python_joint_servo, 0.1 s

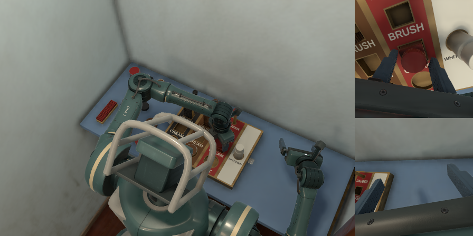R joints 11 28 6 124 -131 77 3, 502 -249 128, 74 40 -54, 35 -92 -19, 110. L joints 89 18 -96 100 88 -84 -129, 412 14 60, 0 0 -100, -52 -85 0, 55. Torso joints 335. Base. Camera -233 -288 1369, 42 33 -84, 52 -85 -7
right.servo_j([0.198, 0.490, 0.111, 2.162, -2.290, 1.352, 0.053])
right.gripper.move(0.110)
left.servo_j([1.546, 0.320, -1.673, 1.747, 1.531, -1.464, -2.258])
left.gripper.move(0.055)
torso.move(0.335)
base.move(0.000, 0.000, 0.000)

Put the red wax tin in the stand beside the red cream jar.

right.servo_j([0.197, 0.490, 0.112, 2.163, -2.290, 1.352, 0.053])
left.servo_j([1.564, 0.326, -1.655, 1.755, 1.551, -1.484, -2.258])
